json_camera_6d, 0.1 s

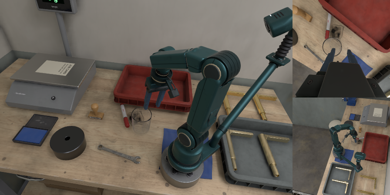R 22 29 724, -16 65 74, 92 -18 36, 40. Camera 641, 5 -73 -68
{"arm": {"position": [0.022, 0.029, 0.724], "rotation": [-0.365, -0.740, 0.565, 0.916, -0.179, 0.358], "gripper": 0.040}}

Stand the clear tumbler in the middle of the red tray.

{"arm": {"position": [0.023, 0.032, 0.724], "rotation": [-0.362, -0.737, 0.570, 0.918, -0.176, 0.356], "gripper": 0.040}}
